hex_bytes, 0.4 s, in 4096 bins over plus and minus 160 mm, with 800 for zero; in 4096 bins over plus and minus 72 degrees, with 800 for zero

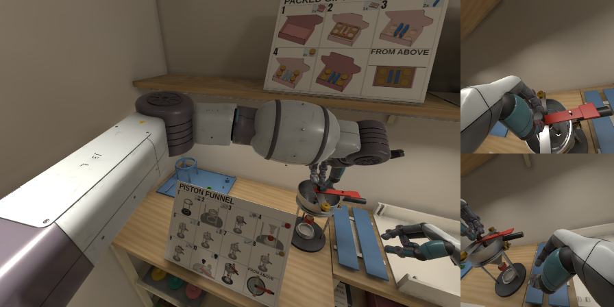R 493 522 332, -68 65 34, 46 0 89, 10, tips 21 37 153, 23 80 154, 8 54 93. L 316 412 482, 1 100 2, 11 1 -99, 15, tips 21 -39 153, 35 -75 155, 9 -73 153. Base. Camera 697, 0 52 85, 100 0 0

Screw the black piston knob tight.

7B47B383B8087F880AEA480080080080080080080080080080A80685F800800800FF3800800800800800800800800800800800800
